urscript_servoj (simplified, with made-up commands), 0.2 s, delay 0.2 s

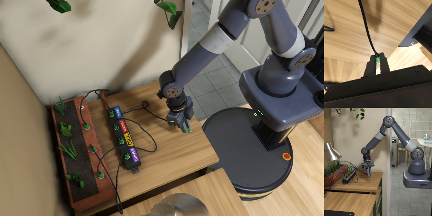R joints 2 47 88 17 57 -143, 479 36 78, -19 25 -95, -77 -64 -2, 12. Torso joints 508. Base. Camera 740 435 906, -21 -52 -83, -92 39 0
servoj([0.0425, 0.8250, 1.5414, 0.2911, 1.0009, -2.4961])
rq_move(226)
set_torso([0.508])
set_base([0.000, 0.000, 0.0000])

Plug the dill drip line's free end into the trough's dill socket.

servoj([0.0185, 0.6456, 1.4861, 0.1016, 1.0553, -2.3670])
rq_move(255)
set_base([0.000, 0.000, -0.0001])
